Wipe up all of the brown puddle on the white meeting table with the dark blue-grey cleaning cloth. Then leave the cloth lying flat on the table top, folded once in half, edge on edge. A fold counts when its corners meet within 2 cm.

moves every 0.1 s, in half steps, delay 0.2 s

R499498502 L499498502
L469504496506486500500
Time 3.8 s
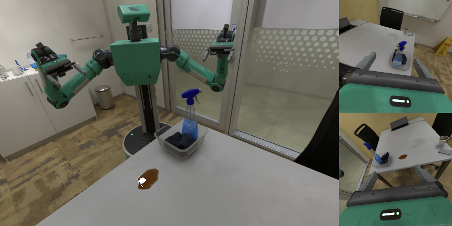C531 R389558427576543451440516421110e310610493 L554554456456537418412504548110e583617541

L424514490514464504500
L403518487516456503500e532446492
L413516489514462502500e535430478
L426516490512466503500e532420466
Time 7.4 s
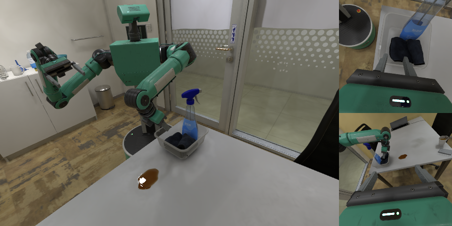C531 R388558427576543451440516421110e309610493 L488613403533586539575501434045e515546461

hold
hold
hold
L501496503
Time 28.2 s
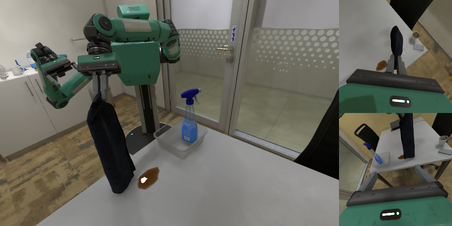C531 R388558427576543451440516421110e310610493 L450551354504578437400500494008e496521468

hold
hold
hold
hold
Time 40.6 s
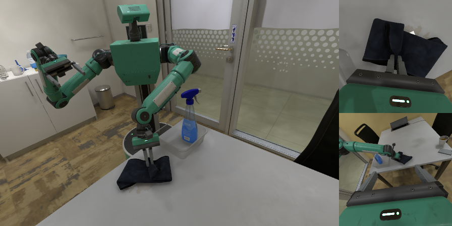C531 R388558427576543451440516421110e309610493 L470641371511590458403501477008e519556461

hold
hold
hold
L503504499
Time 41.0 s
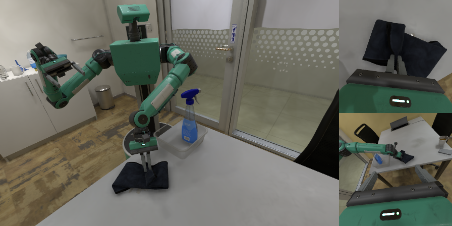C531 R388558427576543451440516421110e309610493 L470640367510589456402501479008e517557460

L498504484496502500500
L490504461485508500500
L484502445481510499500
L477502440487510499500
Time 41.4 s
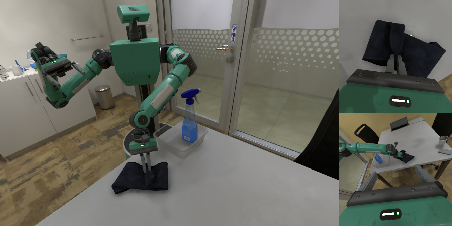C531 R388558427576543451440516421110e310610493 L469640363509587451402500481008e515559460

L474502439489510500500
L470502442487512499500
L466502453487512499500
L459502468489510500500
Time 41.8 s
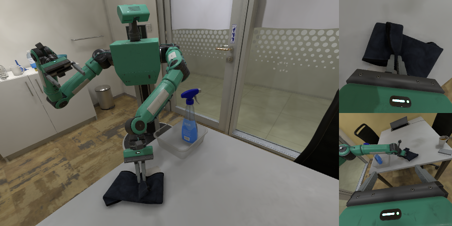C531 R388558427576543451440516421110e309610493 L464640350507582443401500488008e504567459

L465502496
L480502533500500500500
L503504554507494503500
L529504556512490503500
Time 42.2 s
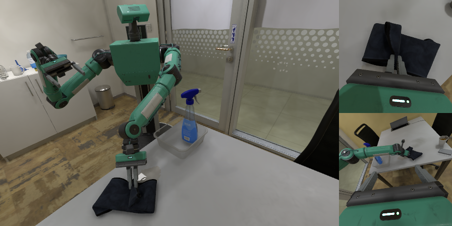C531 R388558427576543451440516421110e309610493 L458640348505580440400500491008e499568459

L545504538512490503500
L555504514510492502500
L545502486504496500500
L523504460498502499500
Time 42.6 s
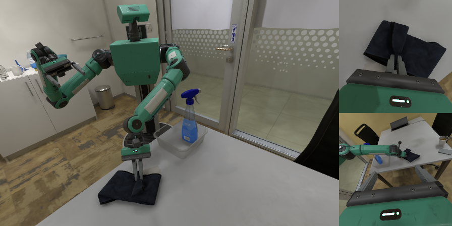C531 R388558427576543451440516421110e309610493 L465640356507584446401499485008e510563459

L495504450492508499500
L470502453490512498500
L454502470490512498500
L446502494491508501500
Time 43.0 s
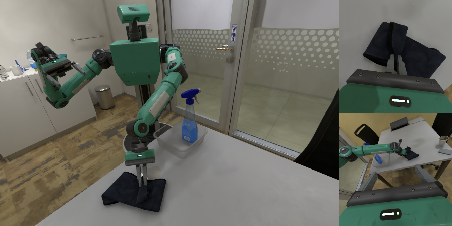C531 R388558427576543451440516421110e310610493 L466640346506582443401500489008e501570459

L456502523
L478502547504496502500
L509504556510492502500
R504498502 L534504547512490503500
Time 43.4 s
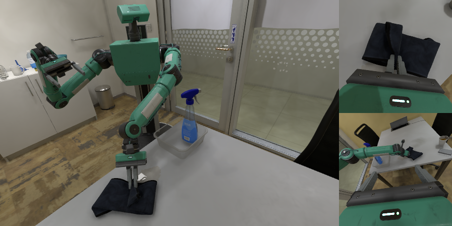C531 R388558427576543451440516421110e309610493 L458640349505580440400500491008e500568459

L543504521508492501500
R504498502 L534504486503498499500
L520504474500502500500
L509504484
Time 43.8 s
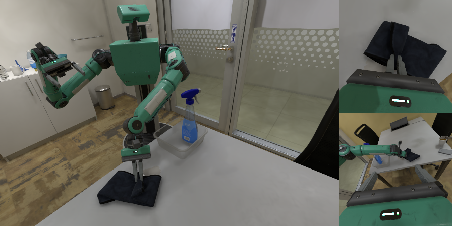C531 R388558427576543451440516421110e309610493 L464640353507583444401500486008e506565459

hold
hold
hold
L506462500498498499500
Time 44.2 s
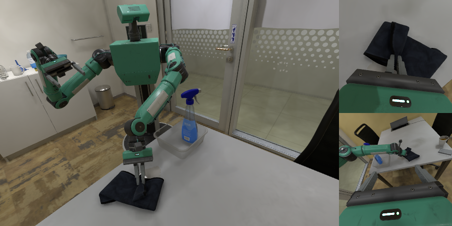C531 R388558427576543451441516421110e310610493 L465640351507583444401499487008e505566459

L509420499
L510396498498496499500
R502496505 L508398501498496499500
L508398501498496499500
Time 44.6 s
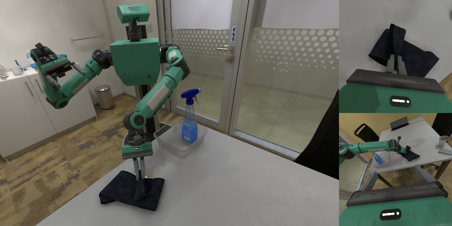C531 R388558427576543451441516421110e309610493 L467627350508582443401500485008e509558459

L508400501498496499500
L509400499498496499500
L511400500498496499500
L511398500496496500500
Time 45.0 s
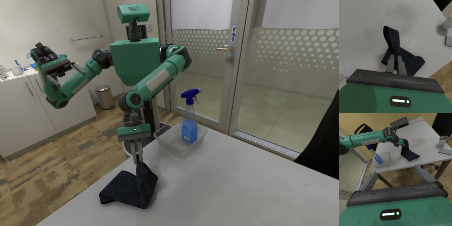C531 R388558427576543451440516421110e309609493 L468606350510581443402500483008e511547460

L511398500496496500500
L511400500496494498500
L511400500496494498500
L511400500496494498500
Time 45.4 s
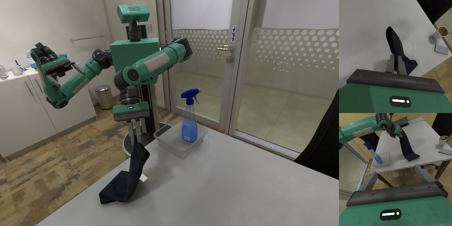C531 R388558427576543451440516421110e309609493 L470584349513580441402500479008e511537462

L511400500496494498500
L511398500496494500500
L511400500496494500500
L513398501496494498500
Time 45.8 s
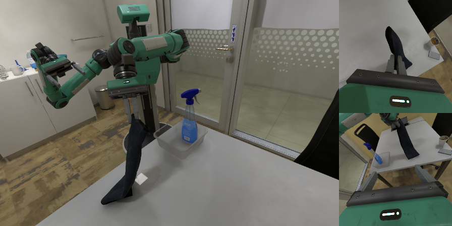C531 R388558427576543451440516421110e309609493 L472562349516578440403500475008e507529464

L510406502496494498500
L507442503
L506480502498498499500
L504498502
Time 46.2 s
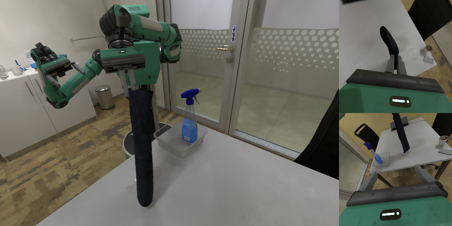C531 R388558427576543451440516421110e309609493 L473544348518577439404500472008e498524466

L503500503
hold
hold
hold
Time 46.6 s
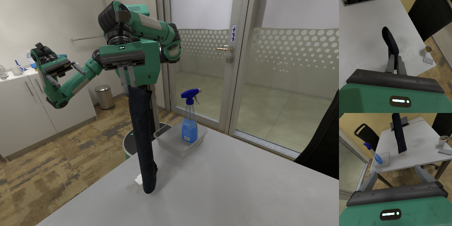C531 R388558427576543451440516421110e309609493 L474544348519577439404500471008e498524466

hold
hold
hold
hold
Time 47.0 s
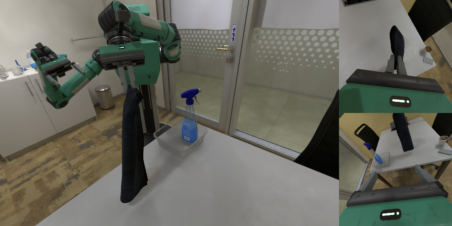C531 R388558427576543451440516421110e309609493 L474544348519577439404500471008e498524466

hold
hold
hold
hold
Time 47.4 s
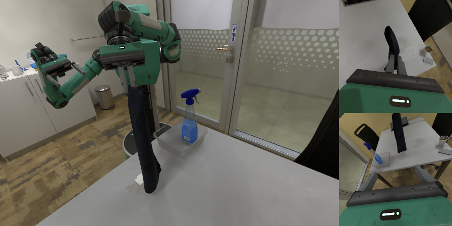C531 R388558427576543451440516421110e309609493 L474544348519577439404500471008e498524466

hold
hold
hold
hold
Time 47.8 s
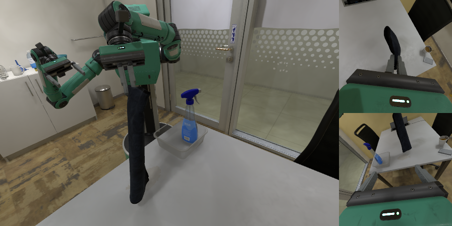C531 R388558427576543451440516421110e309609493 L474544348519577439404500471008e498524466

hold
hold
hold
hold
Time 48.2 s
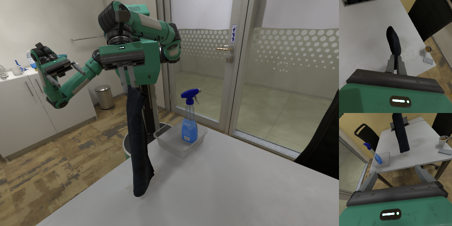C531 R388558427576543451440516421110e309609493 L474544348519577439404500471008e498524466

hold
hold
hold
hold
